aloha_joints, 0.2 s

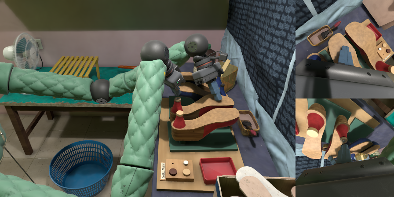R joints 69 27 -44 103 56 -103 31, 858 -82 199, 46 20 -87, -40 91 0, 0. L joints 69 -1 -30 66 52 -93 155, 1005 -122 172, 25 -54 -80, -91 -41 -1, 0. Torso joints 443. Base. Camera 574 -813 699, 19 81 -56, 97 -25 -3
[1.198, -0.018, -0.516, 1.151, 0.907, -1.625, 2.699, 0.00, 1.198, 0.469, -0.769, 1.797, 0.985, -1.793, 0.538, 0.00, 0.443, 0.000, 0.000, 0.000]

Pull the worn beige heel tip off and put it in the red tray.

[1.196, -0.018, -0.518, 1.146, 0.906, -1.628, 2.699, 0.00, 1.199, 0.468, -0.769, 1.795, 0.985, -1.793, 0.537, 0.00, 0.443, 0.000, 0.000, 0.000]
